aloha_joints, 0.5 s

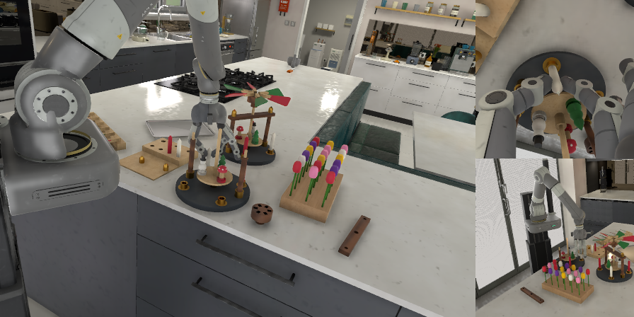R joints 3 34 30 116 -47 41 68, 527 172 94, 9 -3 -100, 89 -44 9, 7, tips 0 -14 174, 30 95 177, 0 16 177, -30 95 176. Torso joints 880. Base. Camera -23 -698 569, 56 71 -43, 82 -56 14
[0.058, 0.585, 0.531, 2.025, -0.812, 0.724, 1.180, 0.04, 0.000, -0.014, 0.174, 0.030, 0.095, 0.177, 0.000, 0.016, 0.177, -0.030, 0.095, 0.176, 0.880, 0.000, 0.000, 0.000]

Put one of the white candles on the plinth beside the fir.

[0.054, 0.598, 0.522, 2.026, -0.814, 0.717, 1.184, 0.00, 0.000, 0.011, 0.160, 0.030, 0.095, 0.177, 0.000, -0.027, 0.151, -0.030, 0.095, 0.176, 0.879, 0.000, 0.000, 0.000]
